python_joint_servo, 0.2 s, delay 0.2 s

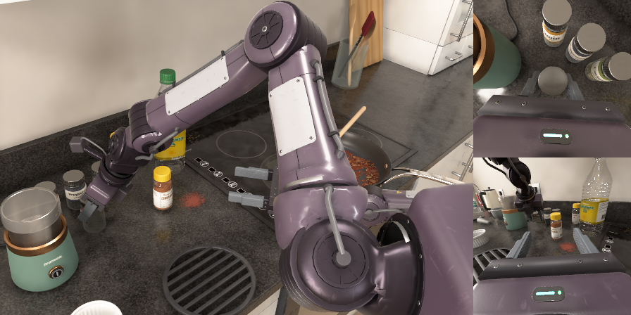R joints 67 2 -100 74 13 11 -109, 480 322 1018, 12 99 -1, 99 -12 0, 80. L joints 125 8 132 100 12 10 53, 428 629 964, 10 49 -86, 98 -20 0, 46. Torso joints 736. Camera -252 350 1600, 82 -2 -57, 3 -100 8
right.servo_j([1.173, 0.039, -1.751, 1.289, 0.221, 0.196, -1.908])
right.gripper.move(0.080)
left.servo_j([2.184, 0.131, 2.308, 1.745, 0.208, 0.178, 0.923])
left.gripper.move(0.046)
torso.move(0.736)

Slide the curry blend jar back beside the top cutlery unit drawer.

left.gripper.move(0.078)
